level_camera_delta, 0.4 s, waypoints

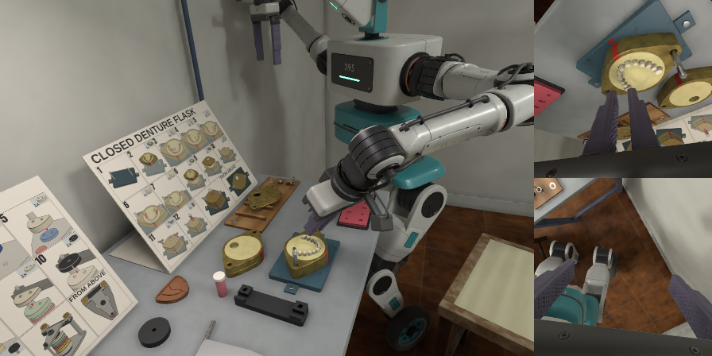R -10 161 1182, 0 100 0, -41 0 91, 128. L 61 413 560, -30 82 48, -86 0 -52, 14. Base. Camera 497, -4 46 89, 100 9 0

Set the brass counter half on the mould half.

R500500500 L486481488470553490540 B500500500
